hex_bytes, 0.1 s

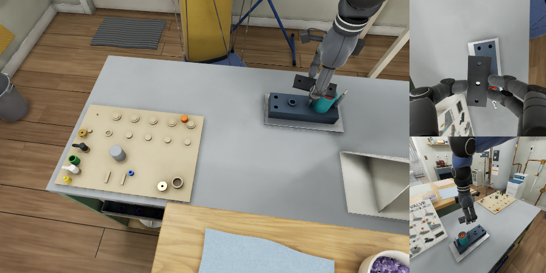R 293 514 443, 1 100 -1, 36 0 93, 36, tips 0 -30 159, 15 29 160, -15 29 160. Base. Camera 704, -2 88 48, 100 2 0

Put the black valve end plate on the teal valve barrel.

72C89D7F58037FC759DC5800800800800800800800800800800800800
